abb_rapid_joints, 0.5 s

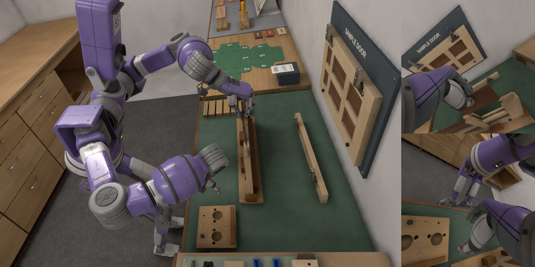R joints 115 65 -88 100 116 -90 -115, 433 -265 138, 23 5 -97, -82 55 -16, 61, tips 14 9 124, 24 84 125, 6 85 125, -10 40 66. L joints 138 -2 -85 71 67 -92 76, 575 -121 341, 4 2 -100, -100 -8 -5, 1, tips 15 -36 124, 25 -51 125, 7 -53 125, -10 -43 56. Torso joints 389. Base. Camera 592 -816 908, -18 72 -67, 98 7 -19
T_ROB_R: MoveAbsJ [114.7,64.9,-88.3,100.5,116.5,-90.3,-114.8], vmax, fine, tool0;
T_ROB_R: g_MoveTo 60.8;
T_ROB_R: Set_thumb [14.5,8.6,124.5];
T_ROB_R: Set_index [23.6,84.4,125.1];
T_ROB_R: Set_middle [6.0,84.5,125.5];
T_ROB_R: Set_ring [-9.9,40.3,65.7];
T_ROB_L: MoveAbsJ [138.0,-2.5,-84.5,71.3,67.2,-92.3,75.9], vmax, fine, tool0;
T_ROB_L: g_MoveTo 0.9;
T_ROB_L: Set_thumb [15.0,-36.3,123.8];
T_ROB_L: Set_index [24.8,-51.4,125.4];
T_ROB_L: Set_middle [6.9,-53.0,124.9];
T_ROB_L: Set_ring [-9.9,-42.6,56.0];
Set_torso [389.4];
Set_base [0.0,0.0,0.0];

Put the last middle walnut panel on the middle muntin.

T_ROB_R: g_MoveTo 61.1;
T_ROB_R: Set_thumb [14.5,8.7,124.5];
T_ROB_R: Set_index [23.6,84.6,125.1];
T_ROB_R: Set_middle [5.9,84.4,125.5];
T_ROB_R: Set_ring [-9.9,40.7,65.4];
T_ROB_L: MoveAbsJ [137.7,-1.9,-86.6,72.9,67.6,-90.7,77.4], vmax, fine, tool0;
T_ROB_L: g_MoveTo 0.0;
T_ROB_L: Set_thumb [16.9,-52.0,118.0];
T_ROB_L: Set_index [21.8,-42.3,121.7];
T_ROB_L: Set_middle [6.0,-45.2,120.8];
T_ROB_L: Set_ring [-9.8,-41.8,56.4];
Set_base [0.1,0.0,0.0];
